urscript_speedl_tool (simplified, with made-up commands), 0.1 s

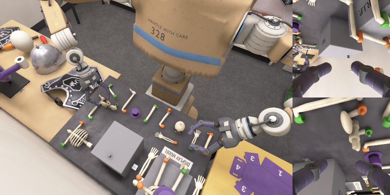R -215 725 415, 34 85 -40, 76 1 65, 40, tips 0 -28 146, 0 28 147. L 156 575 176, -77 64 0, 0 0 -100, 28, tips 0 22 146, 0 -22 146. Base. Camera 832, 0 86 51, 100 0 0

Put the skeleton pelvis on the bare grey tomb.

right: speedl(in_tool([0.084, 0.027, 0.014, -0.36, -0.18, -0.51]), a=5)
right: rq_move(174)
right: set_thumb([0.000, 0.000, 0.000])
right: set_index([0.000, 0.000, 0.000])
left: speedl(in_tool([-0.003, -0.003, 0.002, 0.00, 0.00, 0.00]), a=5)
left: rq_move(198)
left: set_thumb([0.000, 0.000, 0.000])
left: set_index([0.000, 0.000, 0.000])
set_base([0.000, 0.000, 0.00])
